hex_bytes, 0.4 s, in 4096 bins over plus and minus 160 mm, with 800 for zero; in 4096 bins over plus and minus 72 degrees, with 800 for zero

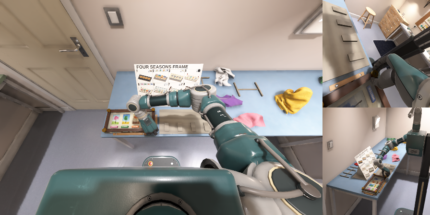R -55 666 202, 0 100 0, 63 0 -78, 21, tips 15 30 125, 24 65 126, 7 66 126, -10 40 66, -21 39 60. Base. Head 0 62. Camera 1497, 0 88 47, 100 0 0

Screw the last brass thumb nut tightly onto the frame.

80481F7FD8067FECBBFFF8128EB7A07EA7787D27F87747CB8018007E18088067DE801801801800800
